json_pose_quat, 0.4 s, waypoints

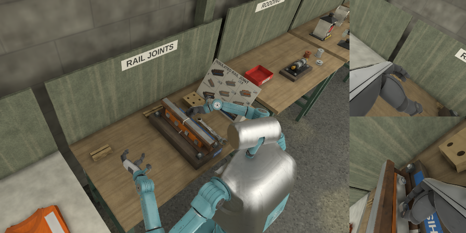R 624 -111 115, -4 98 -17, 82 -7 -56, 9, tips 8 29 123, 16 60 125, 6 45 63. L 549 332 180, 62 -74 -26, -77 -64 0, 72, tips 15 -3 125, 24 -90 125, 6 -90 125. Base. Camera -112 736 1329, 47 -48 -74, -64 -76 8
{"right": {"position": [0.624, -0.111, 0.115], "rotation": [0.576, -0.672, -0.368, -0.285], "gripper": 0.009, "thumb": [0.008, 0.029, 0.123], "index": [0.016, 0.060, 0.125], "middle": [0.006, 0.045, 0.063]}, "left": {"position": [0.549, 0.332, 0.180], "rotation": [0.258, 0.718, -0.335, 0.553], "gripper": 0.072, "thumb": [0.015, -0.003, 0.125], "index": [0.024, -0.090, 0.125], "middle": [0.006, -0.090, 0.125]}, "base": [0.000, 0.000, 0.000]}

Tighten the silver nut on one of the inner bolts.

{"right": {"position": [0.623, -0.111, 0.113], "rotation": [0.601, -0.691, -0.327, -0.233], "gripper": 0.000, "thumb": [0.024, 0.063, 0.108], "index": [0.021, 0.030, 0.109]}, "left": {"position": [0.548, 0.332, 0.181], "thumb": [0.015, -0.004, 0.125]}}
